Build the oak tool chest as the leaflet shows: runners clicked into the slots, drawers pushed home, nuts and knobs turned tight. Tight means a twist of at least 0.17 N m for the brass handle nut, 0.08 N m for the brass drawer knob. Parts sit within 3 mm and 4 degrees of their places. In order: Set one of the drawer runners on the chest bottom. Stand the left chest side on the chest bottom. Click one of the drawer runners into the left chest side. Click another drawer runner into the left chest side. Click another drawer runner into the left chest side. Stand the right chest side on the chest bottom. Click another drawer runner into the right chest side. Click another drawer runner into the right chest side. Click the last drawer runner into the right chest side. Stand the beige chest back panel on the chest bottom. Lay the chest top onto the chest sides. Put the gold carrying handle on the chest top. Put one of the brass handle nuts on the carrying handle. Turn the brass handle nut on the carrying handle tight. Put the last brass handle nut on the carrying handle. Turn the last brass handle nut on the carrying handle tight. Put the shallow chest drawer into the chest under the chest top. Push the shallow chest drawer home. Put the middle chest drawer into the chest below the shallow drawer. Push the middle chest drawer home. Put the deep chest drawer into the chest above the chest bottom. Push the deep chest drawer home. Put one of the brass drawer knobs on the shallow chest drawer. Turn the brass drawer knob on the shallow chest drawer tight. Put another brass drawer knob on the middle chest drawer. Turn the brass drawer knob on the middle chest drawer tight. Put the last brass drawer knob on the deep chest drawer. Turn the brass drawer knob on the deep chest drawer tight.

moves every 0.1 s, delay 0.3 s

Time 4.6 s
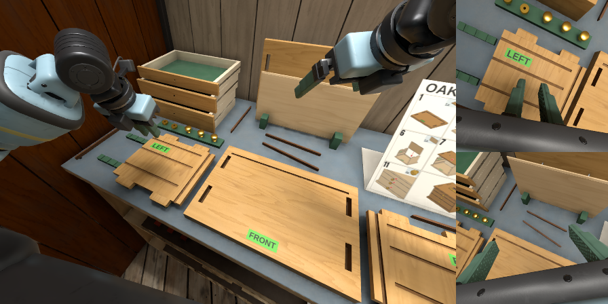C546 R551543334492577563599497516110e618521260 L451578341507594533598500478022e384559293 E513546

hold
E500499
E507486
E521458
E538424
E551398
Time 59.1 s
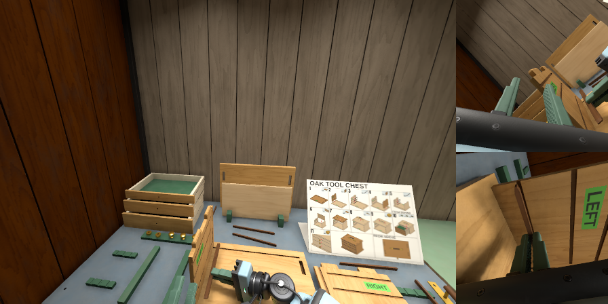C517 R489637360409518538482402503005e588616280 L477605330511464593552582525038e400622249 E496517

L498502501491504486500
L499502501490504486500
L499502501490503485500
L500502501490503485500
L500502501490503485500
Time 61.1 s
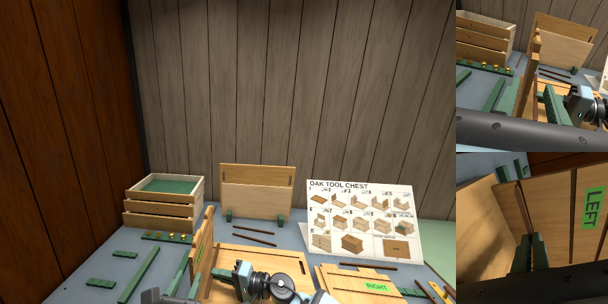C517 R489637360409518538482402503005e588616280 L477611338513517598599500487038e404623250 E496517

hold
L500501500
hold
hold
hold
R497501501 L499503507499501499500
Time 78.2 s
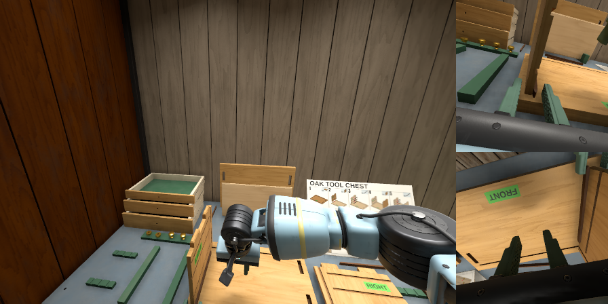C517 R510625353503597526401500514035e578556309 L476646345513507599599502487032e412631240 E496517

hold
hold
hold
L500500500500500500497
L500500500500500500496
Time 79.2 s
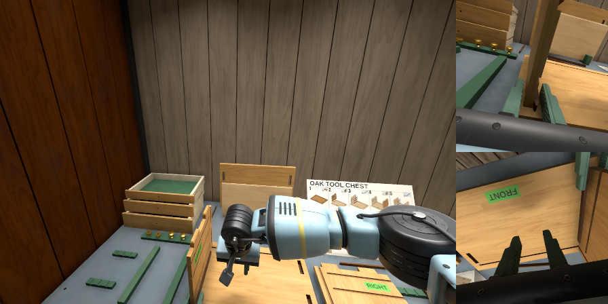C517 R510625352503597526401500514035e578556309 L476646351513507599599502487026e414630244 E496517

hold
L500500500500500500497
L500500500
L500500500500500500497
hold
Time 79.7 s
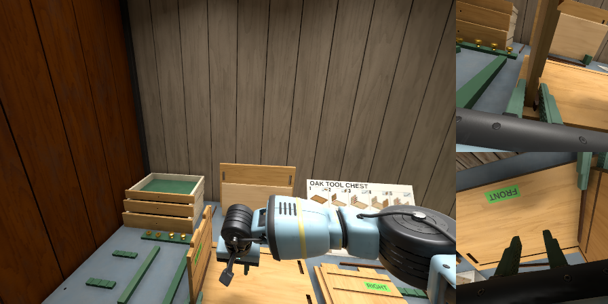C517 R510625352503597526401500514035e578556309 L476646351513507599599502487018e414630244 E496517

hold
L500500500500500501496
hold
L500500500500500500500
hold
L500500500500500500508
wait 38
L500500496500500500509
L499500492
L499500489
L499501488
L499501488
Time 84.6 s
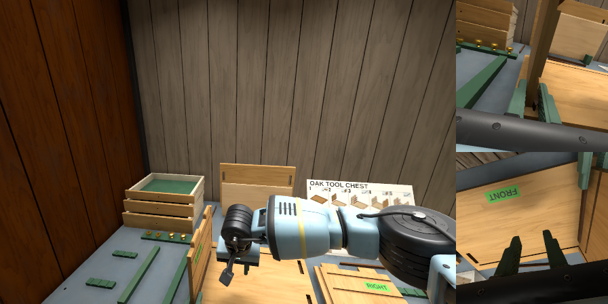C517 R510625352503597526401500514035e578556309 L476646350513507599599502487018e414631244 E496517

L499500489
L500500489500501500500
L501501491
L503501494
L506500496
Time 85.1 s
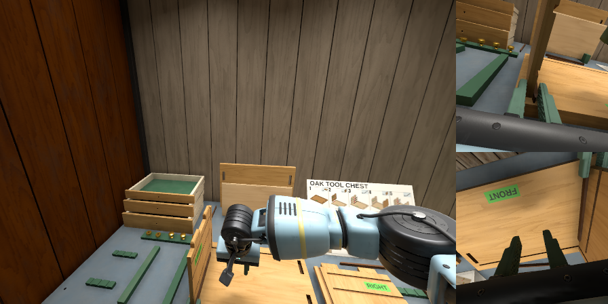C517 R510625352503597526401500514035e578556309 L476646345513507599599502487018e412631240 E496517

hold
L506499499500501499509
L504500499
hold
hold
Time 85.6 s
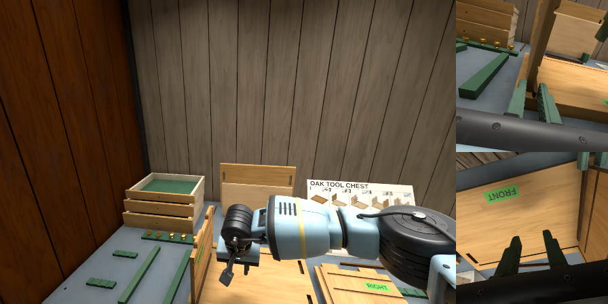C517 R510625352503597526401500514035e578556309 L477646342513507599599502487018e412632238 E496517

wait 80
L503499499499501500510
L503499498499500500504
hold
L501500500500500501497
L502500500
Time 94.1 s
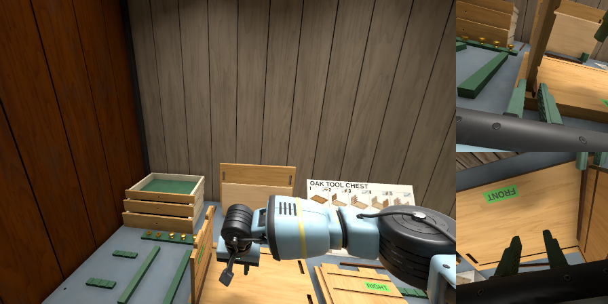C517 R510625352503597526401500514035e578556309 L477646342513507599599502487025e412632238 E496517

L504500500
hold
hold
hold
L500500500
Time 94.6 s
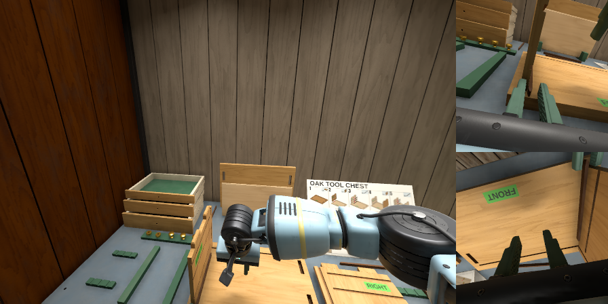C517 R510625352503597526401500514035e578556309 L479646342513508599599503487020e413632238 E496517

L501500500500500500480
hold
hold
hold
hold
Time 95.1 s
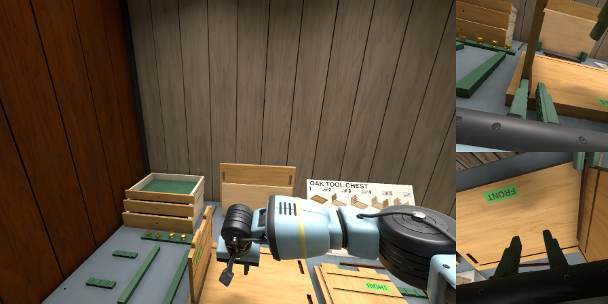C517 R510625352503597526401500514035e578556309 L479646342513508599599503487007e413632238 E496517

hold
hold
hold
hold
hold
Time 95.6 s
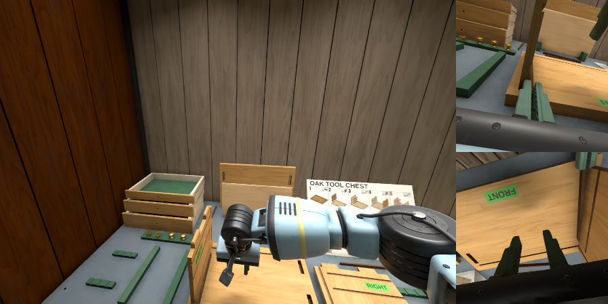C517 R510625352503597526401500514035e578556309 L479646342513508599599503487005e413632238 E496517

hold
L504497498501500499500e501499502
L510495497
L518496498
L524500499
L525501500
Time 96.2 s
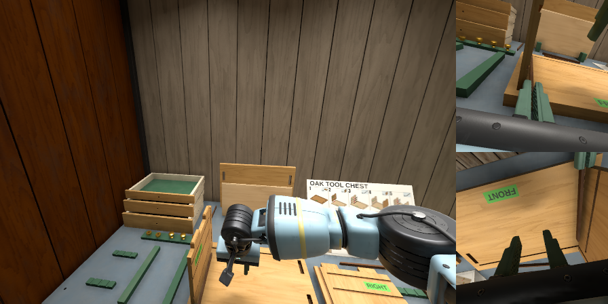C517 R510625353503597526401500514035e578556309 L480646341513507599599502487005e414632239 E496517

L525501500
L525500500
L525500500e521502507
L524501499e520501507
L524500499e520501505
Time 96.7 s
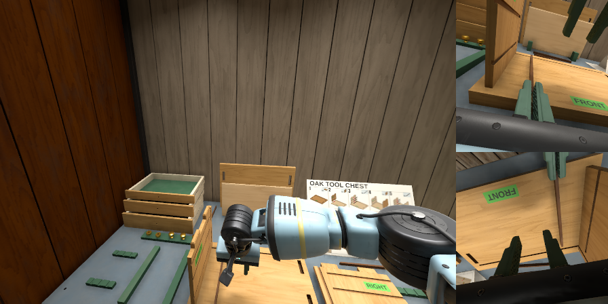C517 R510625353503597526401500514035e578556309 L493645341513506599599502487005e423635240 E496517

L520500500e518500504
L515501500e514500503
L508500499e508500501
L503500499e503500500
Le500500501
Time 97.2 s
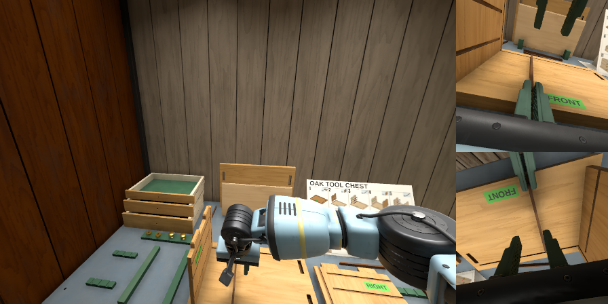C517 R510625353503597526401500514035e578556309 L505646341513506599599502487005e434635243 E496517

hold
hold
hold
L500501500
L500502501500499500500
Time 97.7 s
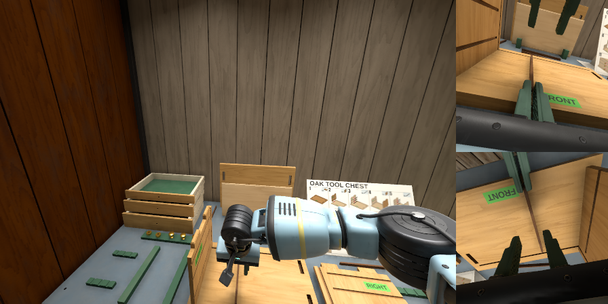C517 R510625353503597526401500514035e578556309 L507646341513506599599502487005e436635244 E496517

L500503501
L500503501
L500503500
L500503500
L500500500
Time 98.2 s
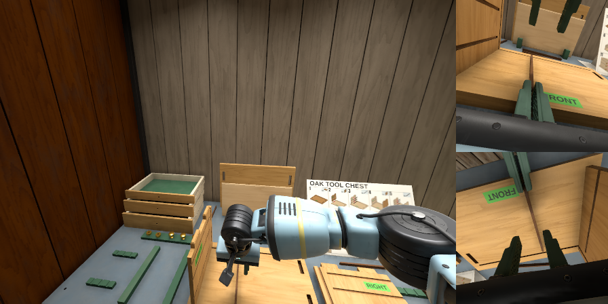C517 R510625353503597526401500514035e578556309 L506646341512506599599502488005e437635244 E496517

hold
hold
hold
hold
hold
